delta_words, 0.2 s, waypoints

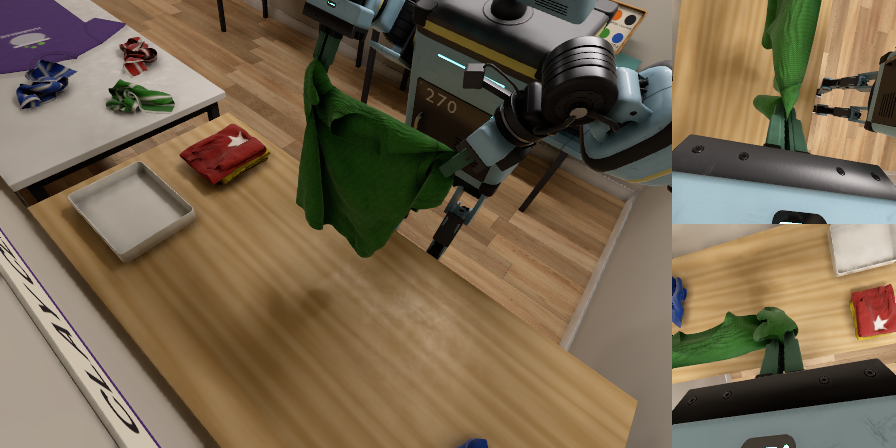R 2 342 633, -26 92 -29, -75 -1 66, 4. L 221 374 431, -31 90 30, 69 0 72, 2. Base. Camera 844, 8 78 62, 100 -10 0

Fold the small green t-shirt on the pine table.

R left 5 down 3 away 14 ccw 3 tipright 1 close 3 L right 9 up 32 near 6 tipnear 3 tipright 4 close 2 B500499500
